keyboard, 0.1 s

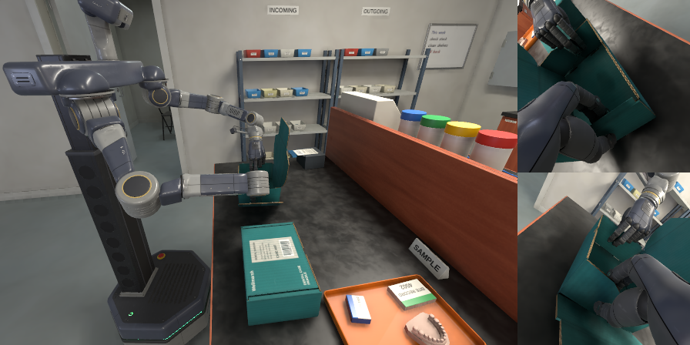R -28 477 754, -1 95 32, -2 -32 95, 0, tips 15 41 124, 24 55 125, 6 54 126, -10 43 56, -22 42 51. L -32 468 983, 0 100 7, -6 -7 100, 6, tips 16 -34 124, 23 -55 124, 6 -55 123, -10 -44 56, -22 -42 51. Base. Camera 1337, -1 44 90, 100 2 0

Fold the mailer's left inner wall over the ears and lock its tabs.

L> f5 x6 thumb 0 1 1
